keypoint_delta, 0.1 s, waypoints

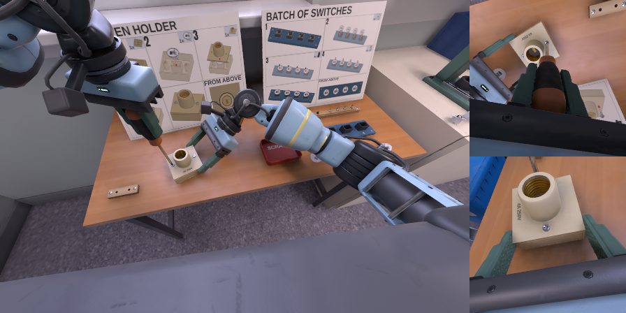R -113 398 256, -71 57 -40, -49 0 87, 86. L -177 243 224, 1 100 0, -97 1 24, 29. Camera 424, 0 84 54, 100 0 0

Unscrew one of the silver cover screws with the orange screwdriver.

R501499500495500508504500494 L500503499529500478470500521
